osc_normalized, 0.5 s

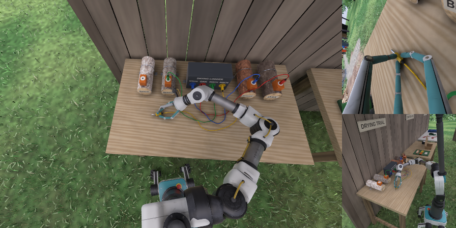R 571 9 12, -1 77 -64, 0 -64 -77, 15, tips 0 -13 199, 13 4 199, -13 4 199. Base. Camera 239 -16 847, 35 -5 -93, -15 -99 0

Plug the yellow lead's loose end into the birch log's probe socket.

[0.043, 0.024, 0.301, -0.114, -0.085, 0.101, 1.00, 0.000, 0.000, 0.000, -0.002, -0.010, 0.000, 0.005, 0.000, -0.006, 0.000, 0.000, 0.000]
